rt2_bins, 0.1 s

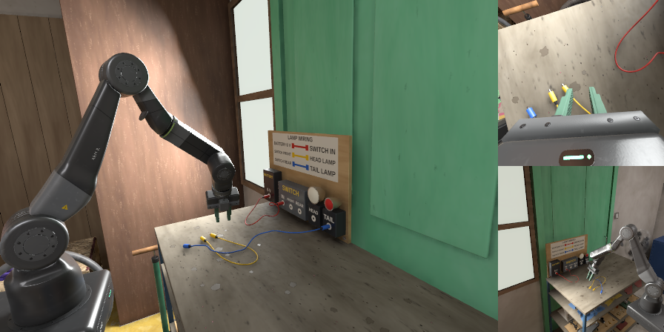R 543 205 78, 5 41 -91, 99 -10 0, 30. Base. Camera 354 -707 450, 31 93 -20, 94 -33 -7

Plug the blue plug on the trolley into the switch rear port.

0 118 125 127 128 129 143 185 128 128 128
